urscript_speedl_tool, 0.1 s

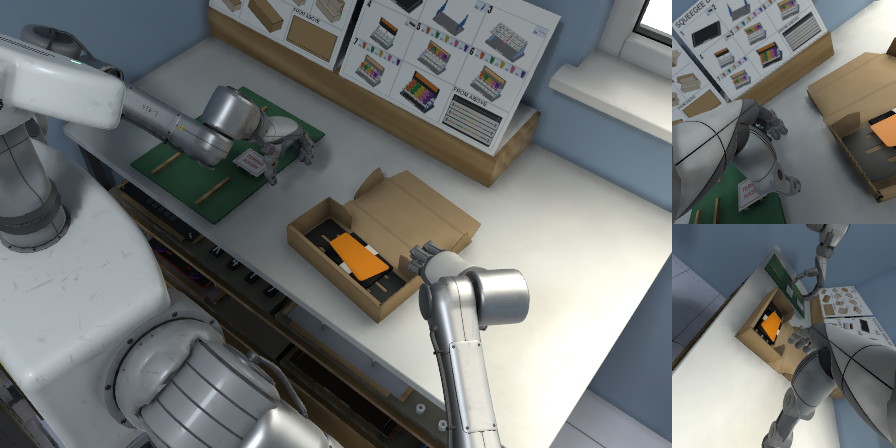R 203 957 628, 24 94 24, -61 -5 79, 104, tips 7 -26 126, 25 129 124, 7 129 125, -12 129 121. L -80 975 948, 5 100 -5, -67 0 -74, 72, tips 11 -7 134, 25 -94 135, 7 -95 136, -11 -95 132. Base. Camera 1854, 1 77 64, 100 -1 0

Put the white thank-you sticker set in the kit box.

speedl(in_tool([0.000, 0.000, 0.000, 0.00, 0.00, 0.00]), a=5) # right
rq_move(0) # right
set_thumb([0.000, 0.000, 0.000]) # right
set_index([0.000, 0.000, 0.000]) # right
set_middle([0.000, 0.000, 0.000]) # right
set_ring([0.000, 0.000, 0.000]) # right
speedl(in_tool([-0.227, -0.037, -0.013, 0.06, 0.01, -0.13]), a=5) # left
rq_move(77) # left
set_thumb([0.000, 0.000, 0.000]) # left
set_index([0.000, 0.000, 0.000]) # left
set_middle([0.000, 0.000, 0.000]) # left
set_ring([0.000, 0.000, 0.000]) # left
set_base([0.000, 0.000, 0.00])
